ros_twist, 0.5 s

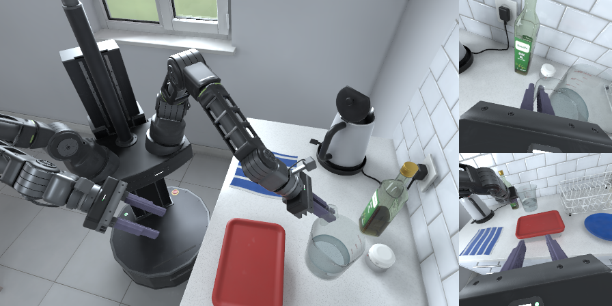R 545 -22 1122, 50 69 -53, 81 -59 0, 48. L 711 392 1045, 49 58 -65, 78 -62 3, 9. Camera 924 -24 1693, -61 33 -72, 50 87 -2

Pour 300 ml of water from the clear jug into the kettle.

right_twist: {linear: {x: 0.000, y: 0.000, z: 0.000}, angular: {x: 0.00, y: 0.00, z: 0.00}}
right_gripper: {position: 0.048}
left_twist: {linear: {x: -0.134, y: 0.071, z: 0.082}, angular: {x: 0.08, y: 0.07, z: -0.06}}
left_gripper: {position: 0.000}
